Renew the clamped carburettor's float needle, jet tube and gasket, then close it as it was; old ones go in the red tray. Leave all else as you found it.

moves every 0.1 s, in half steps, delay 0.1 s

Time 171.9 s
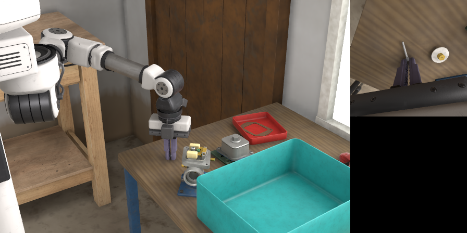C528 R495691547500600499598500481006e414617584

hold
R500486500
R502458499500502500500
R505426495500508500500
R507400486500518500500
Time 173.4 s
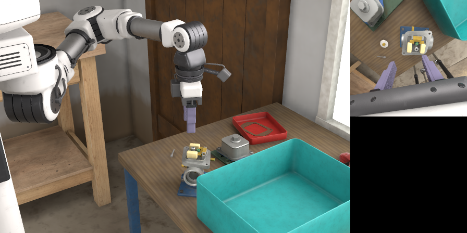C528 R509650518499600500501500400057e444602579

R503548489498516499500
R499522498499504498500
hold
hold
R502510501500502500500
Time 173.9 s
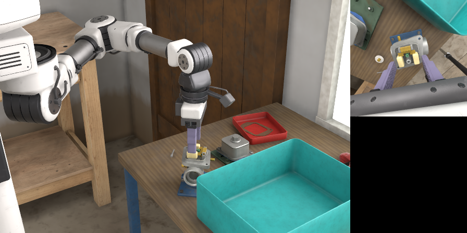C528 R511660514499600500481500402057e449607579

R502522501
R501524502499502498500
R500520500
R500512500500500500500
hold
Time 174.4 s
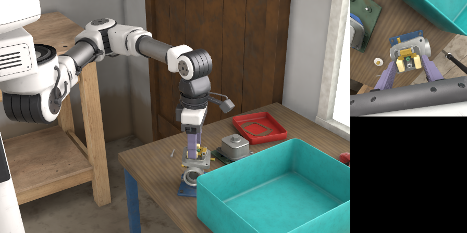C528 R511665514500600500480500402057e449609579

hold
R500500500500500500497
hold
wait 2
R498500501500500500497
hold
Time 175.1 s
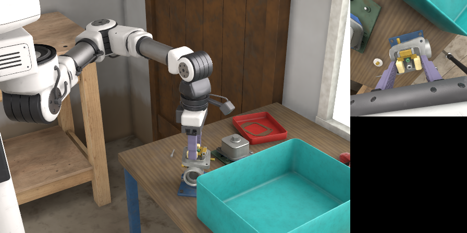C528 R511665514500600500480500402054e449610579

R500500500500500500497
hold
hold
hold
R500478500
R500456500
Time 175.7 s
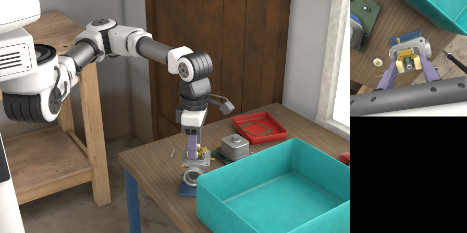C528 R511665514500600500480500402049e449610579

R501446502
R495448505500496500500
R472458528500486500500
R450476554500474500500e421498521
R436506571500466500500
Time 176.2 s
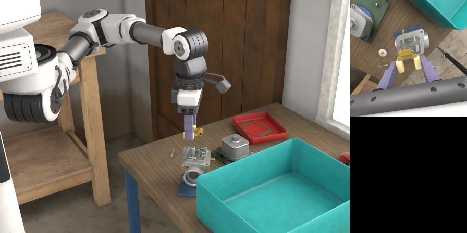C528 R507652518500600500487500401049e445603579

R430534574501464502500
R432552572501466502500
R437566566500468500500
R443578558500472500500
R451586550500476500500e417552493
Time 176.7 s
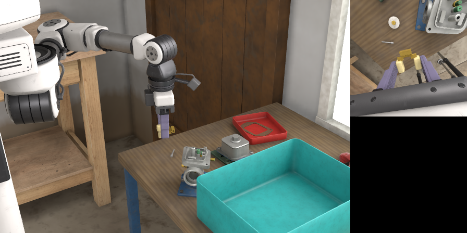C528 R489664537500600500519500402049e414610583

R466594536500482500500
R477594525500488500500
R487574514500494500500
R495550503
R498528501
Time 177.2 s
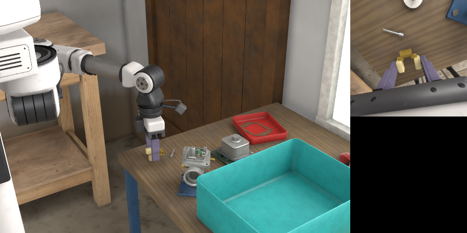C528 R482687545500600499531499405049e399623581

R500516500
hold
hold
R500504500500500500507
hold
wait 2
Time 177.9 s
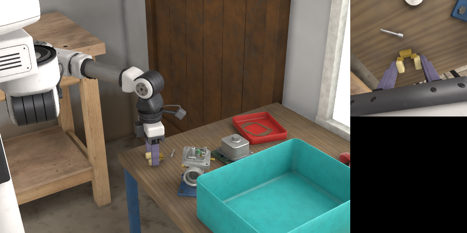C528 R482690545500600499531499405049e399625581

hold
hold
R500494500
R500476500
R502456499
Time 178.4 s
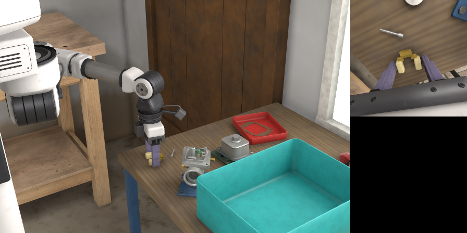C528 R482689545500600499531499405057e399625581

R507436494501502502500
R515420488501506502500e525468508
R528412474500512500500e546464511
R541412460500518500460
R552422447500524500460
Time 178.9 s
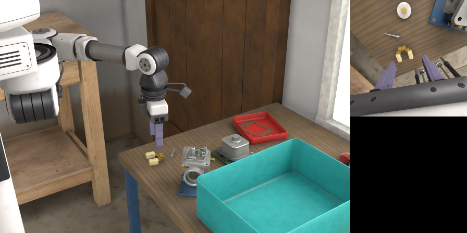C528 R486669540500600500525500403057e405616582

R564434438500528500460
R571448430500532500500
R574460427500534500460
R575482424500534500500
R571506430500532500500
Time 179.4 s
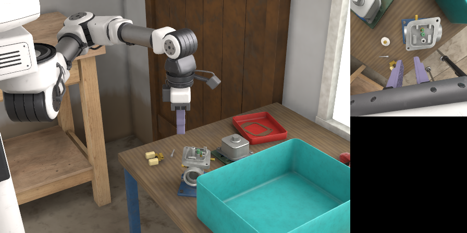C528 R505654522499600500496500400017e434605582

R549530452499524498500
R524540475499512498500
R508528492
hold
hold
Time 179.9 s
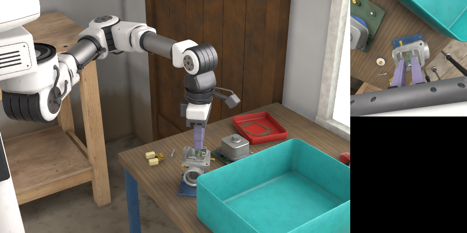C528 R514661513500600500482500402013e452607578

R498500501
R498502501
R498506501
R498512501498502501500
hold
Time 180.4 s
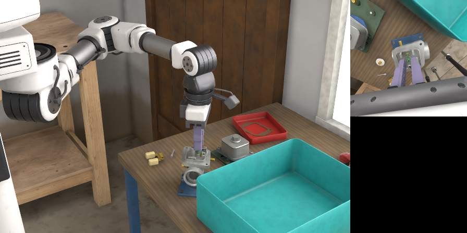C528 R514661513500600500482500402013e451607578

R501502502500500500500
hold
R500500500
R500502500
R500510500
R502516499
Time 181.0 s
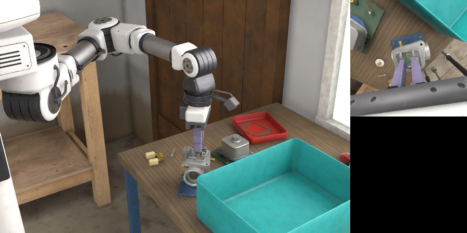C528 R514663513500600499481499402013e451608578

R500512500
hold
R500500500
R500500500500500500497
hold
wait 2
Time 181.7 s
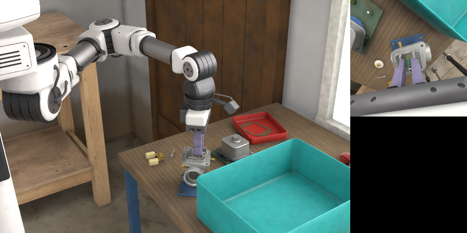C528 R514665513500600500481499402013e451609578

R500500500500500500497
R500500500500500500497
hold
R500500500
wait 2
R500478500
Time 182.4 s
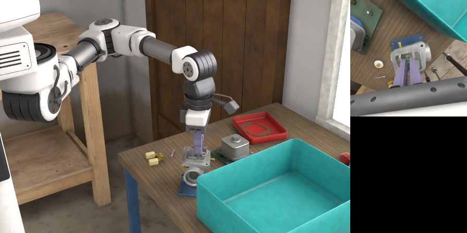C528 R514665513500600499481499402007e451609578

R502456501e501484498
R503446503e499480498
R507450511500504500500e498480499
R528468542500512500500
R550488574500518500500
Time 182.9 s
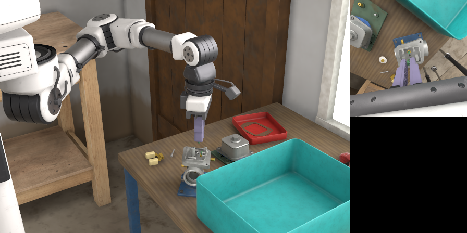C528 R514654514500600499480499402007e451605578

R561506590500522500500
R564514595500524500500
R565518597500526500500
R565520597501526498500
R565524597501524498500
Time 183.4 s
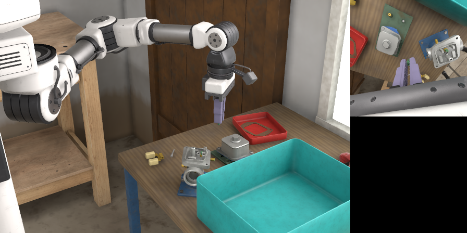C528 R530655538499600499460499408007e450608578

R565526597501524498500
R565530597501526498500
R564534595502526499500
R564538593502524499500
R563542591501524498500
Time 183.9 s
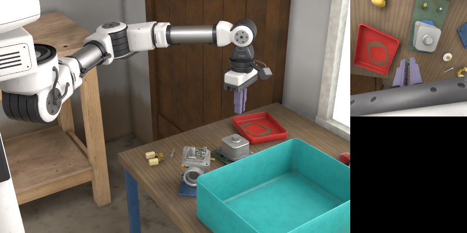C528 R546663564499600499440499420007e458611575

R561550590503522497500
R554556581503520497500
R542554557501516498500
R526548535502510499500
R512528515
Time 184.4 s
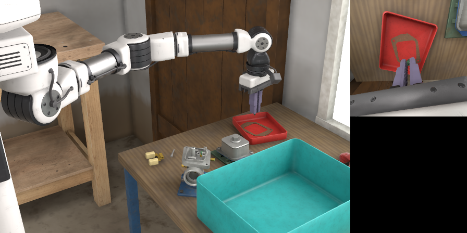C528 R560676586499600499426499433007e472617567

R503510503
R502502499
hold
hold
R501520498
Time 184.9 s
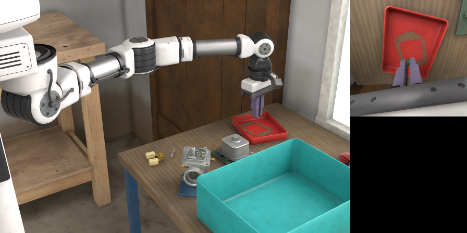C528 R562680588500600500425500434007e475619566

R501540498
R501538498
R501524498
R500510500
R500502500500500500510
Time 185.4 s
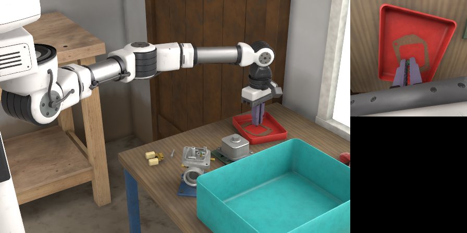C528 R562687587499600500425500434007e475622565

hold
R500500500
hold
R500496500
R499476498
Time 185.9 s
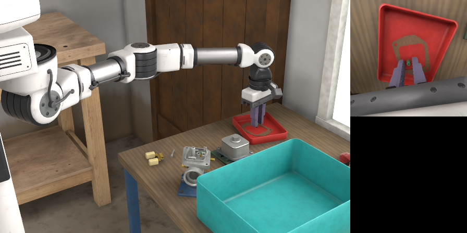C528 R562688587499600500425500434017e475623565

R497454495500502500500
R483434475500510500500
R468426450500518500500
R455432429500524500500e448474536
R445442415498528501493
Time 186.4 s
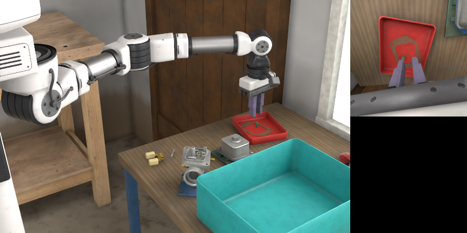C528 R559674582500600500420500440017e469616569

R440454406499532502500
R437460403499534502500
R437466401499534502500
R436470399496534501500
R436476397499536502500
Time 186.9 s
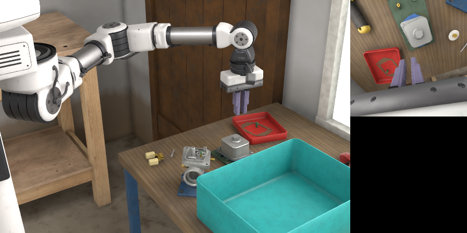C528 R543661557500600501406501465010e456611576

R436480397499536502500
R436484397499536502500
R433488395498536501500
R436496397498536501500e504506499
R439508402499534502500e514514496
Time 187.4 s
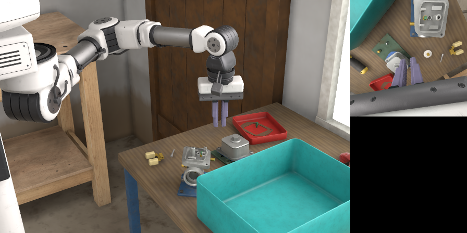C528 R526656529501600501400501498010e451608578

R454522425499526502500
R471530454498516501500
R486524479498508501500
hold
hold
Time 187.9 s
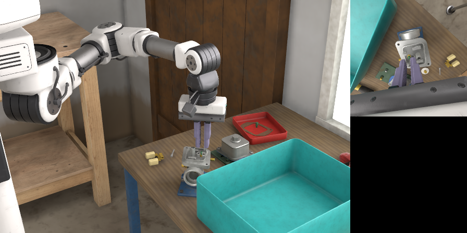C528 R516660513500600501402500519010e454612577

hold
R500508500
R500518500499498502500
R501522502
R501520502
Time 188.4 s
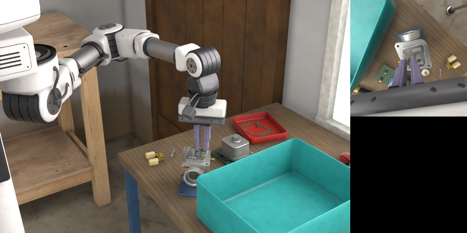C528 R516662513499600500402499518010e454613577

hold
hold
R500500500500500500497
hold
hold
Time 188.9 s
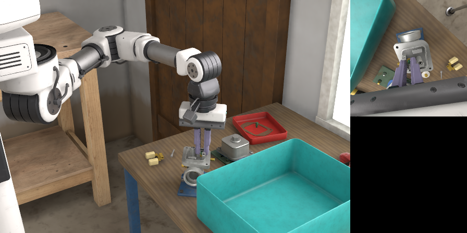C528 R516665513499600500402499518010e454614577

hold
R500500500500500500497
hold
hold
R500500500500500500506
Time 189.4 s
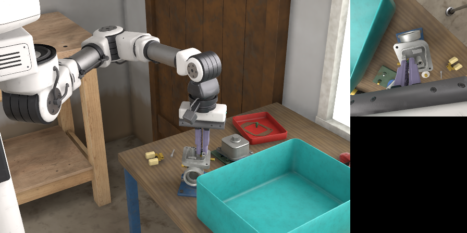C528 R516665513499600500402499518004e454614577

hold
hold
hold
hold
hold
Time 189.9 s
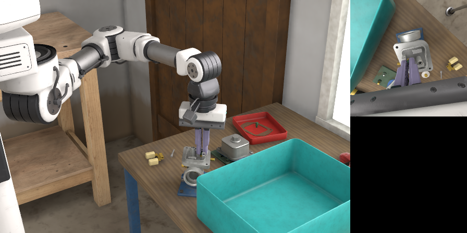C528 R516665513499600500402499518004e454614577

hold
R502478499
R502456499
R500448500
R503450503
R522462527
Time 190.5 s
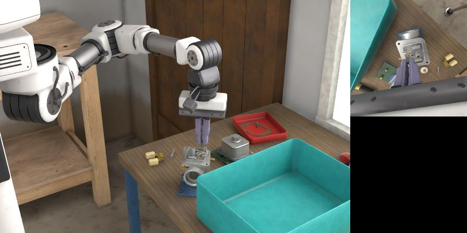C528 R516656513499600500402499518004e454610577

R543480555
R559498574499498498500
R566510586501498498500
R569518589
R569522589
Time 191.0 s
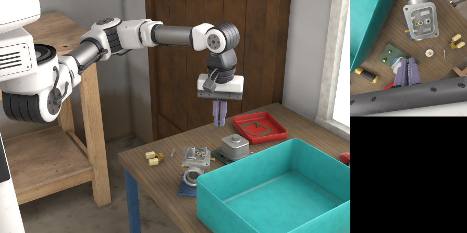C528 R529654531499600499401499517004e453608577

R569526589
R568528588501498498500
R568530588
R568534586
R568540586
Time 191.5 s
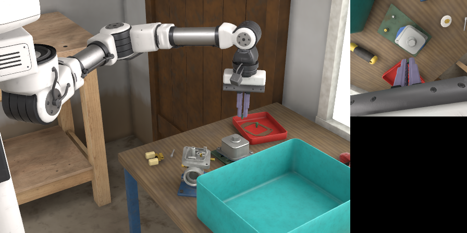C528 R547661555499600499401499516004e459611575

R565546584
R562552579502498499500
R556558570503498497500
R540556550
R524548529
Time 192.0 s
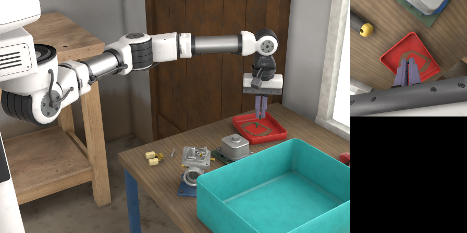C528 R563675575499600499401499515004e473616567

R512528513502500499500
R503512503
hold
hold
R499520498500500500490
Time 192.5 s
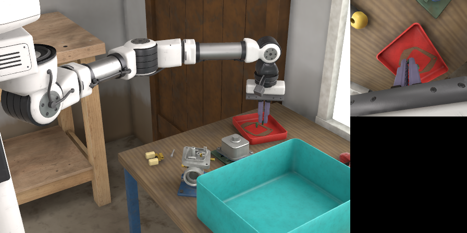C528 R565680578499600500401499515004e476619564

R498540499
R498538501
R498524501
R500512500
R500504500500500500511
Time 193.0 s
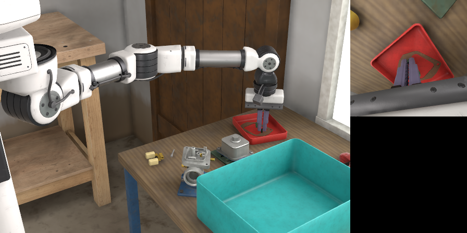C528 R564687577499600500401499515004e476623564

hold
hold
hold
hold
hold
R500496500
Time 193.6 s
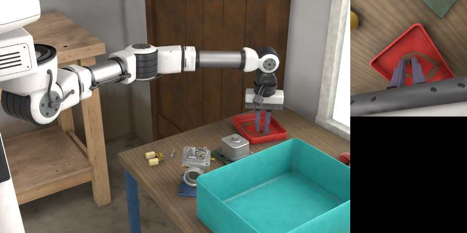C528 R564688578499600500401499515015e476623564

R500478500
R499456496
R492440479500494500500
R484436457500488500500e477480516
R475444430500480500500
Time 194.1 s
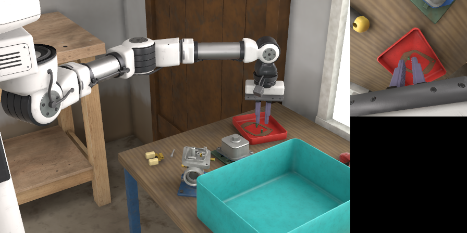C528 R563677575500600500401500512015e474619566

R467460407498474501497
R462476396498472501500
R461488392498472501500
R461500390498470501500
R463512390499470502500
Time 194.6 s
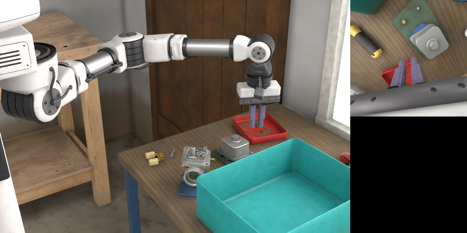C528 R555669549500600501401500488012e468617570

R464530396499472502500
R467544407498476501500
R477552438498484501500
R490548470500492500500
R497532490
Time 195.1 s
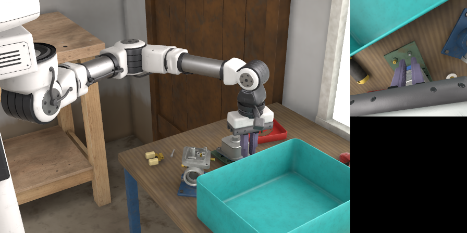C528 R547679526500600500406500467012e468621570

hold
hold
hold
hold
R499510502498500501500
R499520504
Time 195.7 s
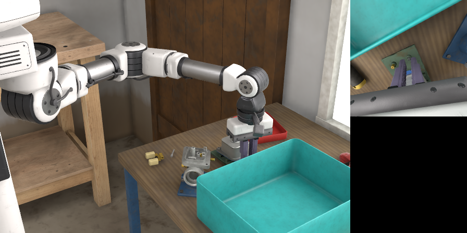C528 R547681526500600500406500467012e468623569

R499524504
R500522500
R500512500
hold
R500500500
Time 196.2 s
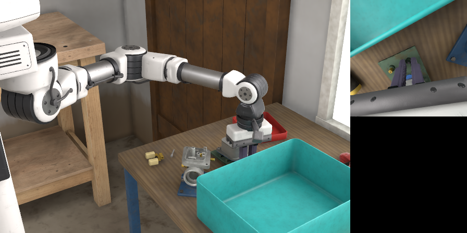C528 R547686526500600500406500467012e468626570

R500500500500500500497
hold
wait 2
R500500500500500500497
hold
hold
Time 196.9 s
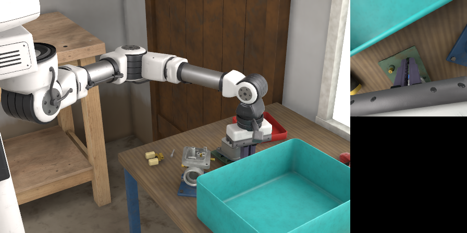C528 R547686526500600500406500467005e468626570

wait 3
R499478498
R497454497500502500500
R486432495500506500500
R475420490501512502500
R458416482501520502500
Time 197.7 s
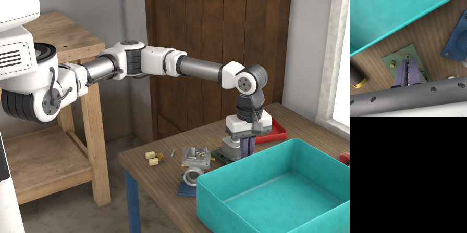C528 R546677526500600500405500469005e467621570

R442422476500528500500
R428434471498534501500
R419448465499538502500e467488517
R412470463501542502500e467490515
R414490465501542502500e461472516
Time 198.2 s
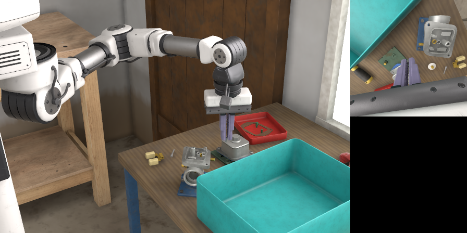C528 R529658519500600500400500495005e460612575

R438514475499530502500e468474512
R467530486499514502500e485498506
R488526495499506502500
hold
hold
